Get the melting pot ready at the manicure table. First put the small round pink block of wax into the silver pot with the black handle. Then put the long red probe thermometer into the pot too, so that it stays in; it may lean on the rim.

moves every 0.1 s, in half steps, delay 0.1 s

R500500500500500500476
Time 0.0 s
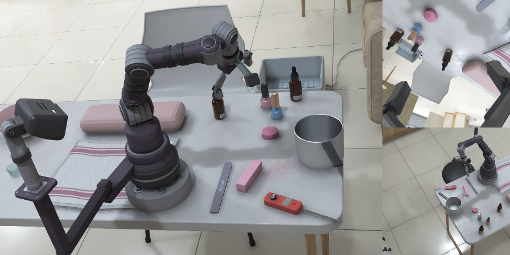C534 R492656525502586551426536443092e448621499

R502504502498498498500
R504510506496496498500
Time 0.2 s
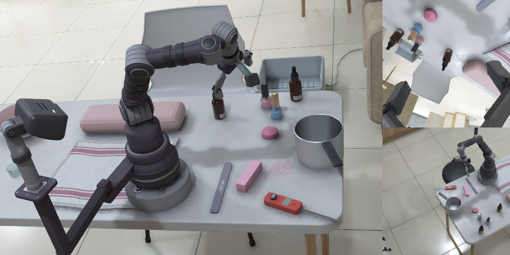C534 R493656525502586551427536443091e448621499

R507522517492490493500
R510536527489482489500
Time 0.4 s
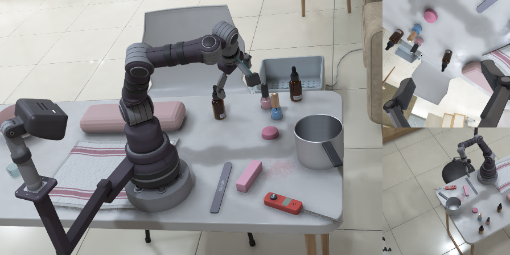C534 R493657526502586550428536441078e448621500

R514550537485476483500
R517560541483472479500
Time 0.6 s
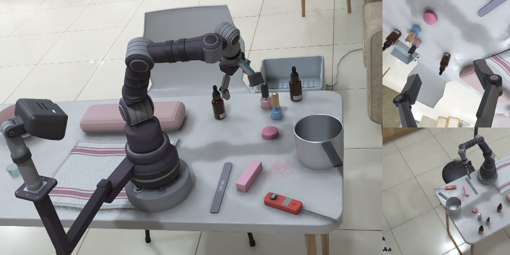C534 R494660528502588547432536436068e448619503

R521566546480468475500
R523570546478468474500
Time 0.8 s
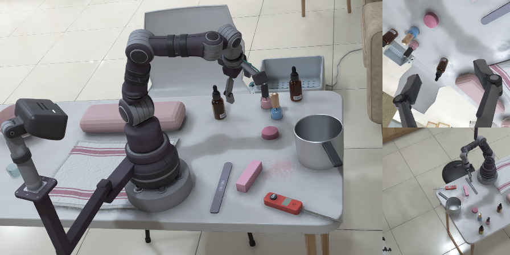C534 R496667533504591542442537427068e449617511

R523570548478466474500
R521570548478466474500
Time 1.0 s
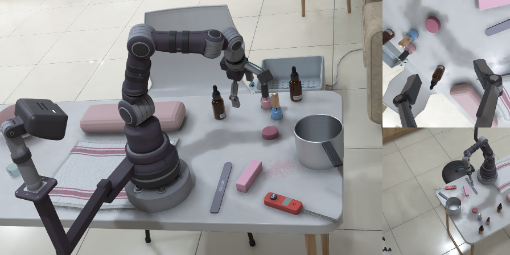C534 R497671536506592538449536422068e449616513

R521572548476466474500
R519572547476466474500
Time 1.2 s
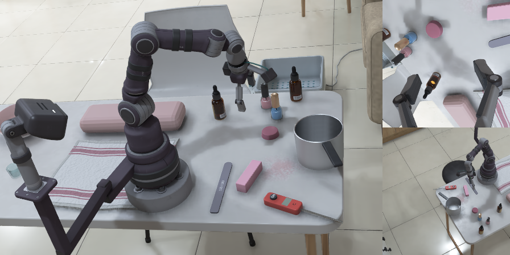C534 R499678541510594532462533414068e451617516

R521572548476466474500
R521570548478466474500
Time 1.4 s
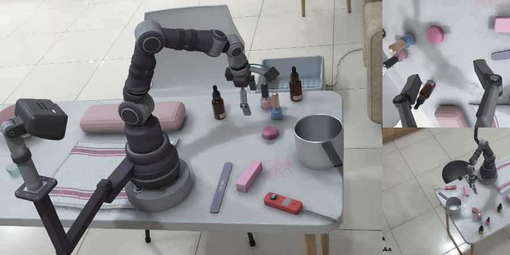C534 R501683544513595528470531409068e453617517

R521570550478466474500
R521570550478466476500
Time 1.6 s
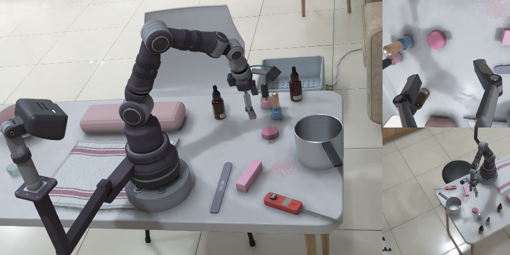C534 R503690549519596522484525404068e458619521

R521570550478466476500
R519566547480468477500
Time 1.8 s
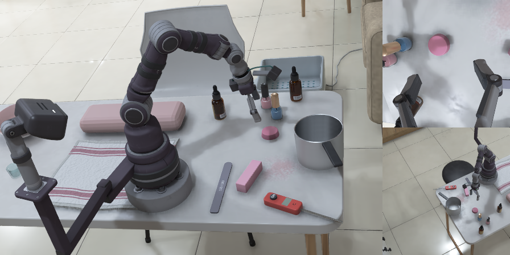C534 R504695552522596519492521402068e460621522

R517558541483472479500
R514548535485478483500
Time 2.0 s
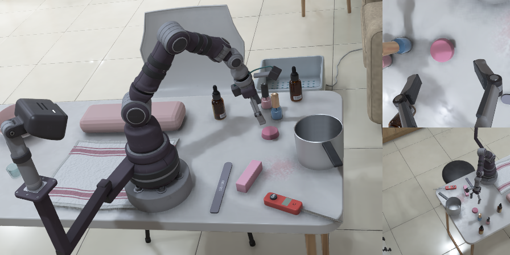C534 R506700556526595515503515401068e464624526

R510534527489484487500
R507524518493488491500
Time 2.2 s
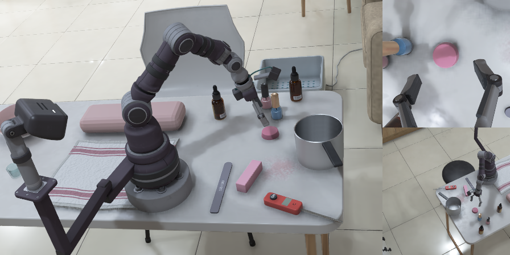C534 R507704558530594513509511401068e466626529

R505514510
R504508506498496498500
